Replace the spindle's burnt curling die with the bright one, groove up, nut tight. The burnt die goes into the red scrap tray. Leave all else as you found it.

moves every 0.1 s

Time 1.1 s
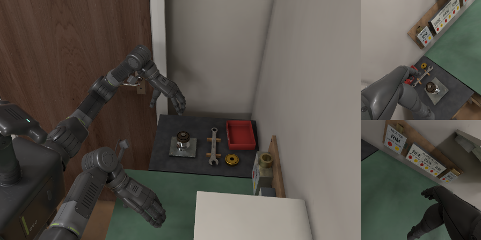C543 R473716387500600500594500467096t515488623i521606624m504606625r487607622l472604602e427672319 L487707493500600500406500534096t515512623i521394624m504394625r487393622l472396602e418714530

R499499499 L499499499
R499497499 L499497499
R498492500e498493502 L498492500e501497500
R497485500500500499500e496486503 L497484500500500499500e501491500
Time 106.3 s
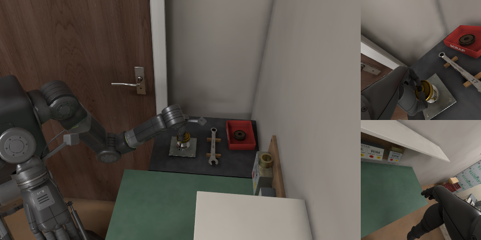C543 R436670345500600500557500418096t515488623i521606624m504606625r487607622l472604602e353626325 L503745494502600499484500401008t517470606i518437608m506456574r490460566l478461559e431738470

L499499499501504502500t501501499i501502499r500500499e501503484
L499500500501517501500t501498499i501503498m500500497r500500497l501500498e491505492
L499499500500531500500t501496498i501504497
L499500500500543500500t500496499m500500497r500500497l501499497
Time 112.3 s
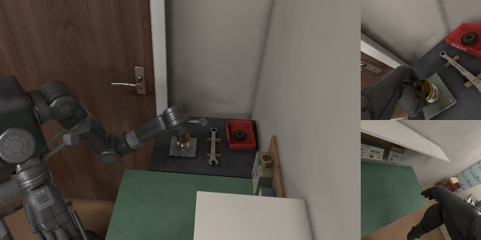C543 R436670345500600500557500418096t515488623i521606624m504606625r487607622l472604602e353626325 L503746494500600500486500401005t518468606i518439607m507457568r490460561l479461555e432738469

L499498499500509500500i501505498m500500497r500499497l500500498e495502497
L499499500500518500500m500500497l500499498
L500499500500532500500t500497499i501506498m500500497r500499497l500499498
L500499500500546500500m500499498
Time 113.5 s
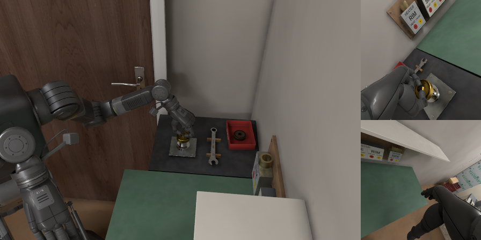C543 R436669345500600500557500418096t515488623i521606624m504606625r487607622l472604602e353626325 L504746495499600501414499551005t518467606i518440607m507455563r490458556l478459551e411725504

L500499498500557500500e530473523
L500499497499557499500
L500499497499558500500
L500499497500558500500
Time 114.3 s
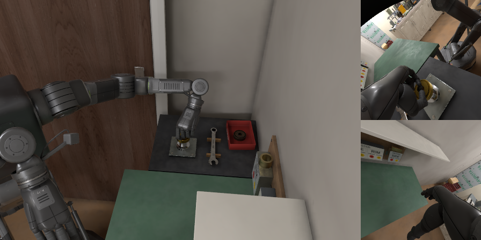C543 R436670345500600500557500418096t515488623i521606624m504606625r487607622l472604602e353626325 L504746494500600500548500588005t519467606i518440607m507455563r490458556l478459551e443697515

L498499498500558499500e537471490
L498499498500557500500
L498499498501552500500
L498499499500541500500
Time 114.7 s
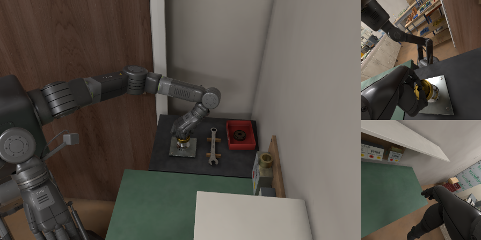C543 R436670345500600500557500418096t515488623i521606624m504606625r487607622l472604602e353626325 L503746493500600500596500528005t519467606i518440607m507455563r490458556l478459551e455687511

L498499499500526500500t499498499i501503499
L499499499500510500500t499500500i500501500
L499499499500495500500t500501500i500499500e501498500
L499499499500481500500t500502500i500498499e497504501
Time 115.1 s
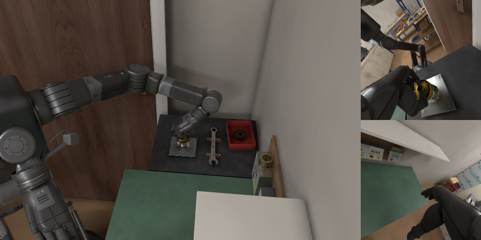C543 R436670345500600500557500418096t515488623i521606624m504606625r487607622l472604602e353626325 L503746493499600500599501511006t519469606i518439608m507455563r490458556l478459551e457684511

L500499499500467499500t500503500
L500499499500454499500t500503500i500497500e485517506
L500499500500446500500t499506500i499494500m500501504r500500503l500500502
L500499500500443500500i499494500m500501506r500501504l500501503
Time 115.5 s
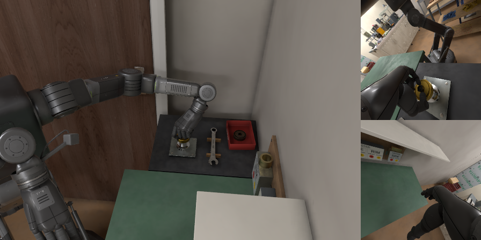C543 R436670345500600500557500418096t515488623i521606624m504606625r487607622l472604602e353626325 L504746493500600500571500570014t518474606i518434607m507456565r490458557l478459552e451691513

L500499500500442500500t499502500i499497500m500500506r500503504l501502506e463524512
L500499500500442500500t499499500m500500506r500501505
L499499500500443500500t499499500m500500506r500501506l501501505
L499499500500442500500t500497499i501503499m500501503r500500504
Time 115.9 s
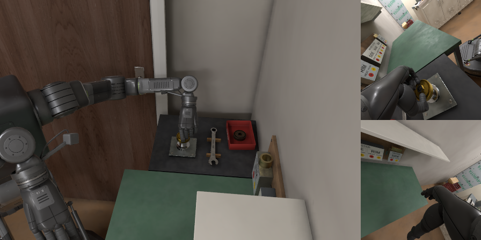C543 R436669345500600500557500418096t515488623i521606624m504606625r487607622l472604602e353626325 L504746494500600500497500600015t517474606i517433607m507456573r490460564l479461558e433701518

L499499500500443500500t500499500i500500501m500500502
L499499500500442500500r500500501l500500501
L499499500500443500500
L499499500500442500500t500501500
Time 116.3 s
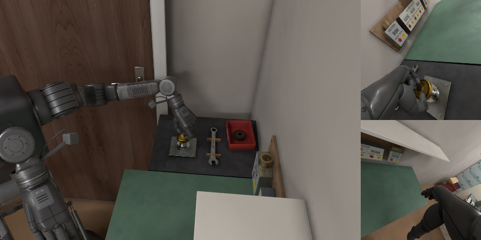C543 R436669345500600500557500418096t515488623i521606624m504606625r487607622l472604602e353626325 L503746495500600500425500566013t517473606i517433608m507456574r490460566l479461560e414710517

L499499499500442500500
L499500498500442500500e483524480
L500500499500443500500
L500500499500442500500
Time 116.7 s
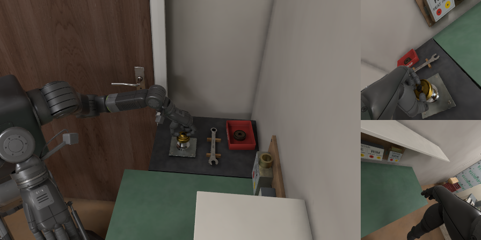C543 R436669345500600500557500418096t515488623i521606624m504606625r487607622l472604602e353626325 L503746495500600500400500491014t517474606i517433608m507456574r490460566l479461560e406719510

L499499499500442500500i499499500
L499499499501441501500
L499499499501441501500i500499500
L499499499501442501500
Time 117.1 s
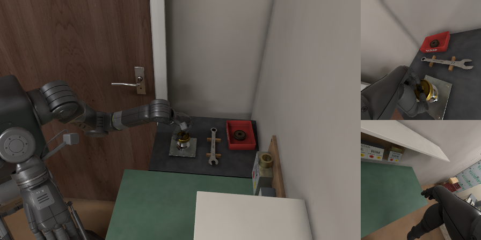C543 R436670345500600500557500418096t515488623i521606624m504606625r487607622l472604602e353626325 L503746495501600500439501421015t517474606i517432608m507456574r490460566l479461560e416731495

L499499499500450501500t501495500i501505500
L500498499500464501500e533514454
L499499500500475502500t500496500i500505500e526517438
L498500498500485502500t499502500i500505500e518513446
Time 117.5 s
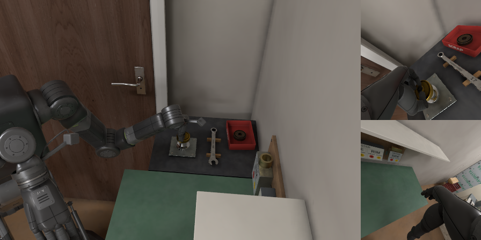C543 R436670345500600500557500418096t515488623i521606624m504606625r487607622l472604602e353625325 L503746494501600499483499401008t517470606i518437608m507456574r490460566l479461560e429737475

L498500498501495502500t500502500i500501500e508506471
L499500500501507501500t500500499i500502498m500500499r500500499l500500499e498504487
L499500500500518500500t501496498i501505497m500500497r500500497l500500497e489505492
L499499500500532500500t500495498l501500497
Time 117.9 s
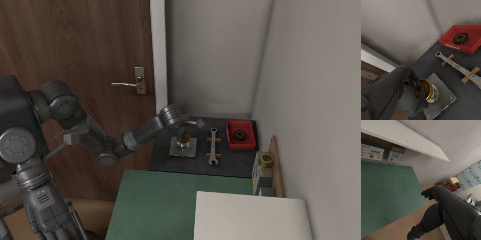C543 R436670345499600500557500418096t515488623i521606624m504606625r487607622l472604602e353626325 L503746494500600500475500403008t517470605i518439607m507456573r490460564l479461559e429739467

L500499500500546500500t500495499i501506498m500500497r500500497
L500499500501555499500t500496499i501506498m500500497r500500497l501499498e462496543
L500498500500558499500t500496499m500500497l500500498
L500499499500558500500t501495499i501506498m500500497r500500497l500500498
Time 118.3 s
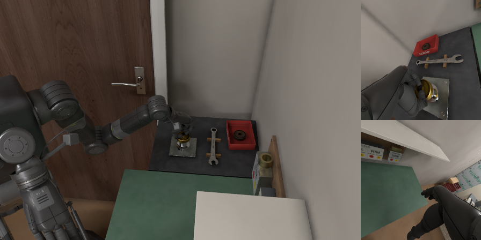C543 R436670345500600500557500418096t515488623i521606624m504606625r487607622l472604602e353626325 L503746495499600500412500453004t518467605i518440607m507456568r491460561l479460555e416738481

L501499499499558500500m500500497r500500497l500500498
L501499499499558499500t500496498m500500497l500499498
L501499498499558499500m500500497r500499498l500499498
L500499498500557499500
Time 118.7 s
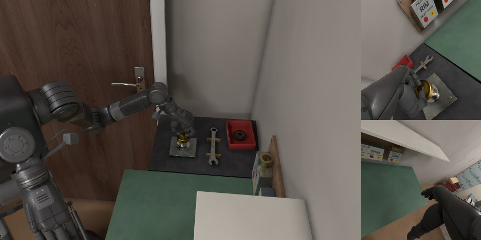C543 R436669345500600500557500418096t515488623i521606624m504606625r487607622l472604602e353626325 L503746495500600500405500532004t518467606i518440608m507456565r491459558l479460553e410729499

L500500498500558500500m500499498r499499499l500499498e520471531
L500500498500558500500
L500500497499558500500r499499499
L500500497500558500500
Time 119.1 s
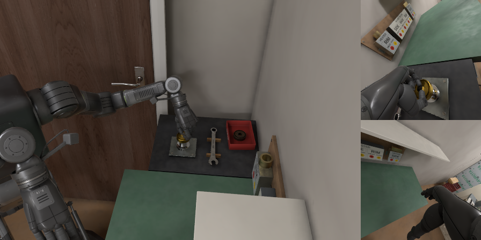C543 R436670345500600500557500418096t515488623i521606624m504606625r487607622l472604602e353625325 L504746494500600500459500591004t518467606i518440607m507455563r490459557l478459551e421717510

L500499497500558500500
L499499497500558500500r500498499l500499500e546459512
L499499497500558500500e545453510
L498499497501558500500e544454504
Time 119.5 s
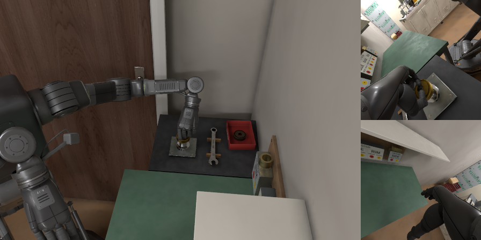C543 R436669345500600500557500418096t515488623i521606624m504606625r487607622l472604602e353625325 L504746494500600500539501592004t519467606i518440608m507455563r490457556l478458551e439701515

L498500498501557499500
L498499498500557499500e538466492
L498499498500558500500e532466491
L498500499500552500500
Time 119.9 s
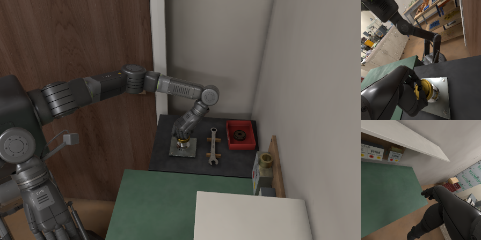C543 R436670345500600500557500418096t515488623i521606624m504606625r487607622l472604602e353626325 L503746493499600500594501535005t519467606i518440608m507455563r490457556l478458551e454686512

L498500499500541500500
L498499499500526499500
L498499499500512499500
hold
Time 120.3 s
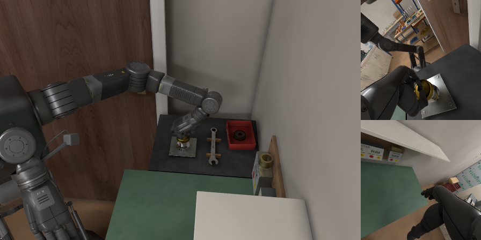C543 R436670345500600500557500418096t515488623i521606624m504606625r487607622l472604602e353626325 L503746493499600500600501504005t519467606i518440608m507455563r490457556l478458551e458682511

hold
hold
Lt498497499i501505498
L499499499500495499500t499499499i500502499
L499499499500486499500t500501500i500499500
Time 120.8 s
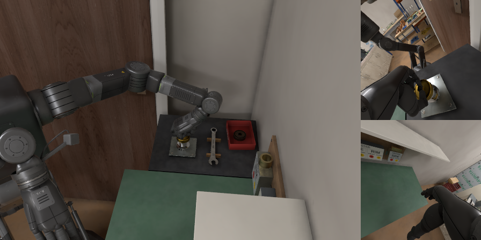C543 R436670345500600500557500418096t515488623i521606624m504606625r487607622l472604602e353626325 L503746493499600501600501506005t519468606i518440608m507455563r490457556l478458551e458683511

L499500499499475499500t500501500i500498500e494506503
L500500499499460499500t501502500i500497500
L500499499500448499500t500503500i499497500
L500499499500442499500t500506500i499493500m500501502r500501501l500501501e471523512
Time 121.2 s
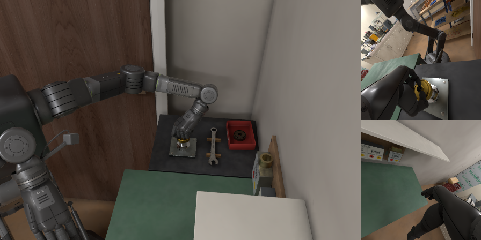C543 R436670345500600500557500418096t515488623i521606624m504606625r487607622l472604602e353626325 L503746494499600501579500561009t519471606i518438607m507455563r490457556l478458551e453687513

L501499498499440499500t499506500i498492500m500501505r500500503l500500503
L500500499500440499500i499493500m500502507r500501504l500501504
L500499500500442500500t499500501i499495501m500501507r500502507l501502506e454524512
L500499501500442500500t499499500i500498501m499500507r500503507l501503506e451531505
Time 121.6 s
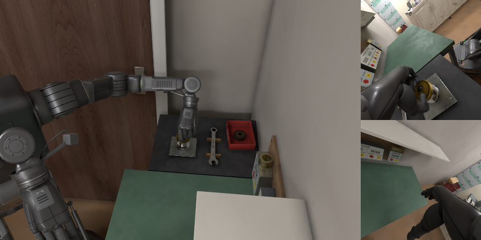C543 R436670345500600500557500418096t515488623i521606624m504606625r487607622l472604602e353626325 L504746494499600501508499600016t518475607i517430607m507457571r490459562l478460556e436697518

L500500501500442499500t499497499i500503500m499499503l501502504
L500500500500442499500t500495498i501506499m500499498r500500499l501500499
L500500500500442500500t500494498i501506498m500500497r500500497
L499499500500442500500t500501501i500499501m500500502r500500501l500500501e459521491
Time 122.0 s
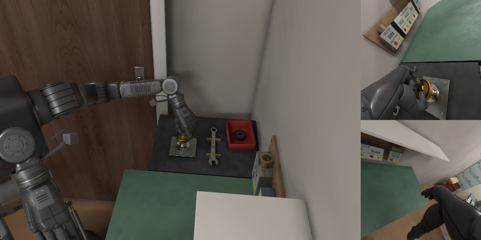C543 R436669345500600500557500418096t515488623i521606624m504606625r487607622l472604602e353626325 L504746495499600500432499573008t517470605i518436606m506456571r490460563l479461557e416708518

L499499499500442499500i499496502r500500502l500500502
L499499499500443499500m500500502r500500502e476525481
L499499499500443500500m500500501r500500501
L499500499500442500500r500500501
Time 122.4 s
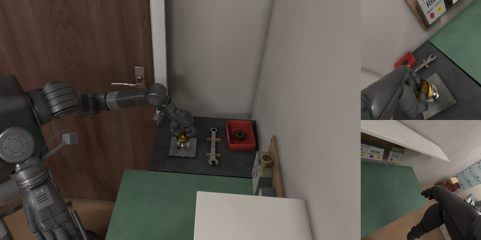C543 R436669345500600500557500418096t515488623i521606624m504606625r487607622l472604602e353626325 L503746495500600500400500501014t517473606i517432607m506457574r490460565l479461559e406718511

L500500499500442500500
L499500500500442501500
L499500500501442501500
L499500499501441501500i500499501
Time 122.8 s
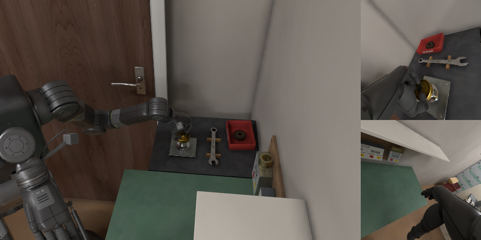C543 R436670345500600500557500418096t515488623i521606624m504606625r487607622l472604602e353625325 L503746495501600499431500428014t517473606i517432607m506457574r490460566l479461559e413729497

L499499498501444501500t500497500i500502501
L499499499500457501500t500495500i500504500
L499499500500471501500i500505500e528515449
L498499500500480502500i501505500e523517439
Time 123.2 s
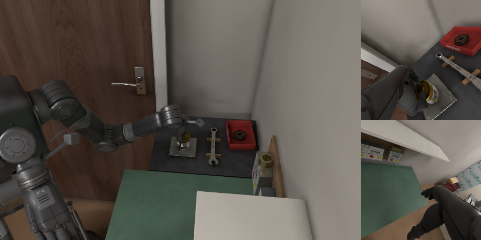C543 R436670345500600500557500418096t515488623i521606624m504606625r487607622l472604602e353625325 L503746495502600499479500402008t517470607i518436608m506457574r490460566l479461559e427735481

L498500497500489502500t500503500i500505500e516511453
L499500499501498501500t500502500i500501500e506504479
L499500500501510501500t501499499i501503498m500500499r500500499l500500499e495504489
L499499500500521500500t501495498i501505498m500500497r500500497l500500497e487505495
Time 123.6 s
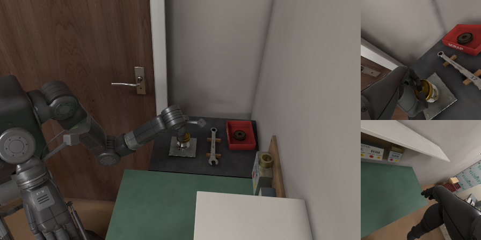C543 R436670345500600500557500418096t515488623i521606624m504606625r487607622l472604602e353626325 L503746494500600500476500403007t518470606i518439607m506457574r490460565l478461559e430739467

L500499500500534500500t501494498i501505498l501500497
L500499500500546500500t500495498i501506498m500500497r500500497
L500499500501552500500t500495498m500500497r500500497l501499498e463495540
L500499499500554499500t500495498i501506498m500500497l501499498e465489548
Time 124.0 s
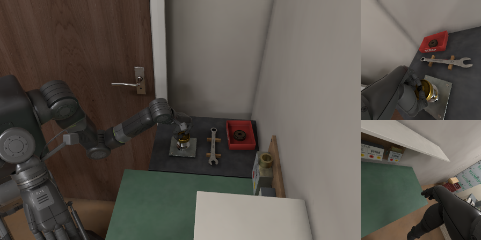C543 R436669345500600500557500418096t515488623i521606624m504606625r487607622l472604602e353626325 L503746495499600501423500437005t518468606i518440608m506457570r490460561l479460555e419739476

L500500499500554499500t500495498m500500497r500500497l500500498
L501500499499554500500m500500497r500500497l500500498
L501500499500553500500m500500497l500500498
L501500498500554500500
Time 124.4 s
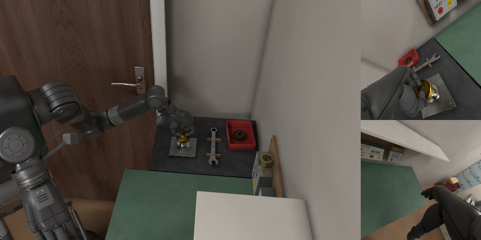C543 R436669345500600500557500418096t515488623i521606624m504606625r487607622l472604602e353626325 L503746495500600501400500508004t518468606i518440608m506457566r490460559l479460553e410732495

L501500498500554500500m500500497r500499498l500499498e507474534
L501500498499554500500
L500500497499554500500
L500500497500554500500m500499499r499499499l500499499e533475519
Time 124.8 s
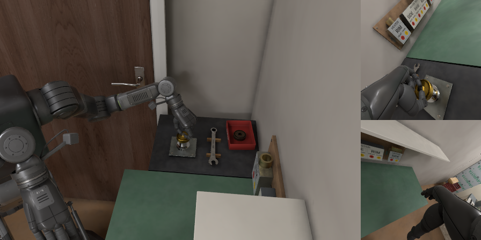C543 R436669345500600500557500418096t515488623i521606624m504606625r487607622l472604602e353626325 L504746495500600500434500575004t518468606i518440608m506456563r490459557l478459551e416721508

L500500497500554500500
L500500497500555500500
L499500497500554500500m500499500r500498499e542465512
L499500497501554500500e542459511
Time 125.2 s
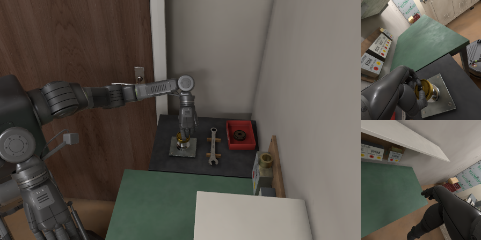C543 R436669345500600500557500418096t515488623i521606624m504606625r487607622l472604602e353626325 L504746494500600499505501600005t518468606i518440608m506455563r490458556l478458551e432709513

L498500497501555500500e542457507
L498500497501554500500e541460501
L498500498500554500500
L498500498500554500500
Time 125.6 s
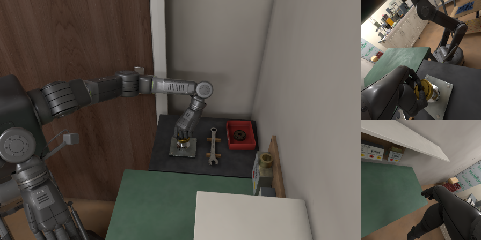C543 R436670345500600500557500418096t515488623i521606624m504606625r487607622l472604602e353626325 L504746493500600499573501569005t518468606i518440608m506455563r490457556l478458551e448693514

L498500498500546500500e525480491
L498500499501535500500
L498500500501521500500
hold
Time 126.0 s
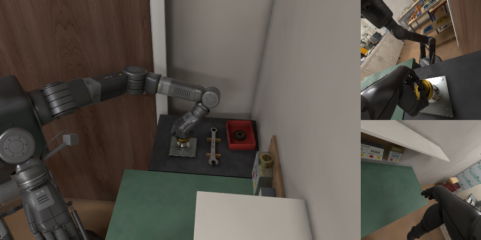C543 R436670345500600500557500418096t515488623i521606624m504606625r487607622l472604602e353626325 L503746493499600500595501532006t521468607i518440608m506455563r490457555l478458551e455687511

hold
L499500499
hold
Lt498497498i501504498
Lt500499500i500501500
Lt500501500i500499500
Lt500502500i500498500
Lt500503500i500498500
Lt500503500i500497500
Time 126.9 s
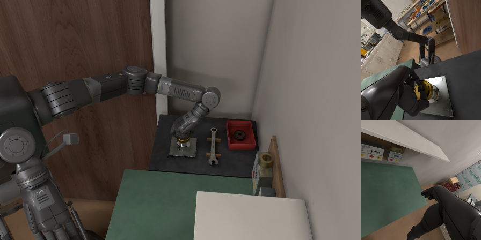C543 R436670345500600500557500418096t515488623i521606624m504606625r487607622l472604602e353626325 L503746493499600500595501532009t521470606i518438607m506455563r490457556l478458551e455687511

Lt498506502i499494501m500501503r500502502l500501502
Lt497506501i499493500m500500506r500501503l500501503
Lt496505501i499494501m500500506r500502507l501502506
Lt496503500i499496500m500500506l500501504
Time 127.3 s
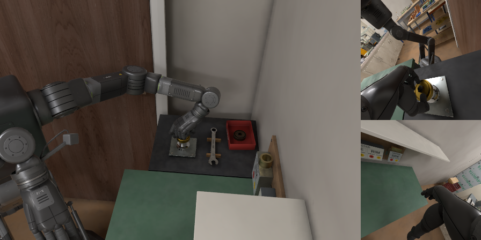C543 R436670345500600500557500418096t515488623i521606624m504606625r487607622l472604602e353626325 L503746493500600500595500532017t518476607i517432607m506455569r490459561l478460555e455687511

L500497499t497501500m500501506r500501507l501501506
L500492499t500498500i500501500
L499486499500497500500t501495499i501505499m500501500r500500501l501500501e500495502
L499482499500488499500t501493498i501507498m500500497r500500497l501500497e496496505
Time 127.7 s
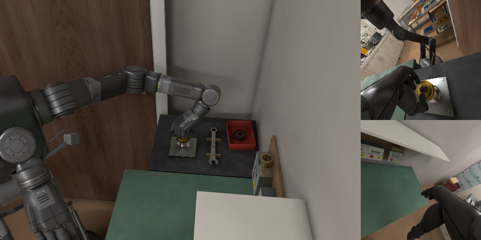C543 R436670345500600500557500418096t515488623i521606624m504606625r487607622l472604602e353626325 L503743493499600500594501535013t517473606i518433607m506457573r490460565l479460559e455686512

L499480499500479500500t501501500i500500501m500500501r500500501l500501500e492499506
L499481499500474500500t500502501r500500502l500500501e489505506
L499484500500475500500m500500502r500500502l500500502e489506506
L499489499500482500500i500499500m500500501
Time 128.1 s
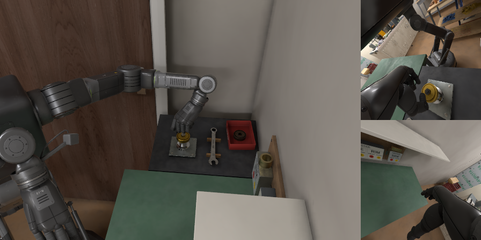C543 R436670345500600500557500418096t515488623i521606624m504606625r487607622l472604602e353626325 L503736493500600500577500564014t517474607i517432608m506456574r490460566l479461559e450687515

L499493499500489500500
hold
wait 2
Li500500501
Lt501504507i499494509m500499507
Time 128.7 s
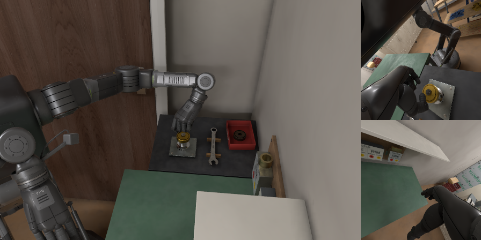C543 R436670345500600500557500418096t515488623i521606624m504606625r487607622l472604602e353626325 L503735493500600500572500569014t517474607i517432608m506457574r490460566l479461559e449688515

Lt501515515i500480517m499493527
Lt500528517i504469515m499467546
Lt497531509i504471506m500443541
Lt499522502i504486500m501445522
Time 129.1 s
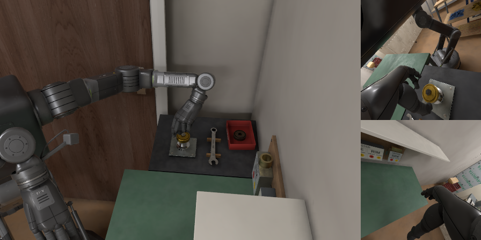C543 R436670345500600500557500418096t515488623i521606624m504606625r487607622l472604602e353626325 L503735493500600500572500569071t517500625i520401626m506428621r490460566l479461559e449688515

Lt499511499i504496500
Li503497500m501488500
Lt499502499
hold
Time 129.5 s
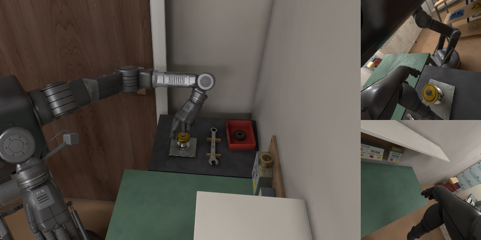C543 R436670345500600500557500418096t515488623i521606624m504606625r487607622l472604602e353626325 L503735493500600500572500569096t516511623i523395624m506394625r490460566l479461559e449688515

L500499499500499500500t499495501i500508501m500507500
L501500499500497500500t500489501i500512501m500512500
L502501499500494500500t500484501m500511500
L504501499500489500500t500487500i500505498m500512500
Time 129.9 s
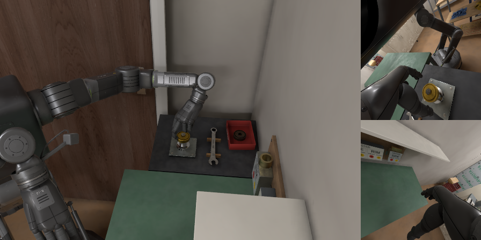C543 R436670345500600500557500418096t515488623i521606624m504606625r487607622l472604602e353626325 L504735493500600500569500572080t515501624i523407627m507405625r490460566l479461559e449689515

L507502499500485500500t500488500i500506499m500512500
L509503499501480500500t500487500i500510500m500512500
L510505498501477500500t500487500i500512500m500512500
L511505498500474500500t500489500i500511500m500512500
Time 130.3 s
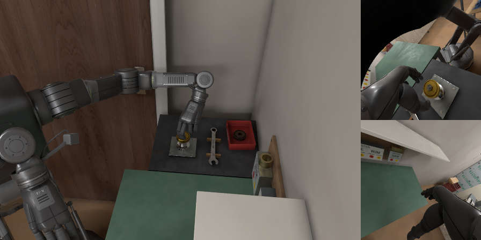C543 R436670345500600500557500418096t515488623i521606624m504606625r487607622l472604602e353626325 L507737493500600500552500586056t515487624i523415626m507417626r490460566l479461559e447691515

L512505499500473499500t500491500i500511500m500512500e493508501
L513505499500472499500t500498500i500510500m500506500e491507502
L513506499500470500500t500498500i500506500m500504500
L514506498500470500500t500501500i500501500
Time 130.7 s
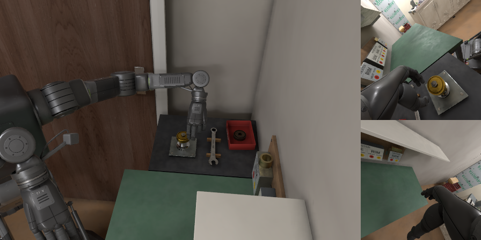C543 R436670345500600500557500418096t515488623i521606624m504606625r487607622l472604602e353626325 L513740493499600500509500600034t515478624i523429626m506429626r490460566l479461559e444695516

L514506498500469499500t500495499i500502499m500504499r500500499
L514506498500469499500t500499500i500501500m500501500r500500501
L514506499500469500500t500498500i500502500m500501500r500500501
L514506499500469500500t500495499i500504499m500502499r500500499l500500499
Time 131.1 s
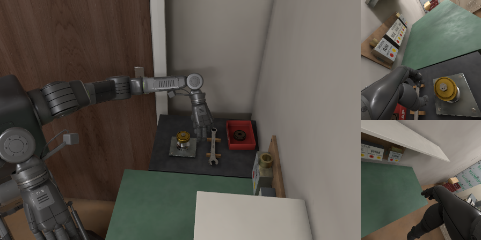C543 R436670345500600500557500418096t515488623i521606624m504606625r487607622l472604602e353626325 L519743493500600500466500594030t515476624i523431625m506432625r490460566l479461559e438700516

L514506498500468500500t500499500i501500500m500499500r500500499l500500501e488508501
L514506498500469499500r499500500e489507501
L514506498501469499500i500498501r500500501
L513506498500470500500
